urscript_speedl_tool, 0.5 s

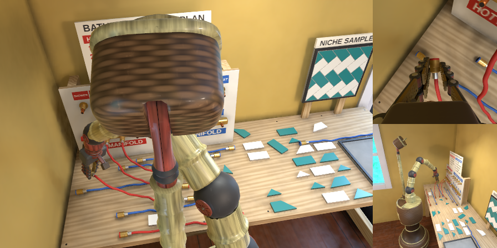R -427 929 861, -32 92 22, 67 6 74, 22. Base. Camera 1057, -2 62 78, 100 3 0

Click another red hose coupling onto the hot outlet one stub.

speedl(in_tool([0.137, 0.073, -0.024, -0.49, 0.03, 0.95]), a=5)
rq_move(255)
set_base([0.000, 0.000, 0.000])
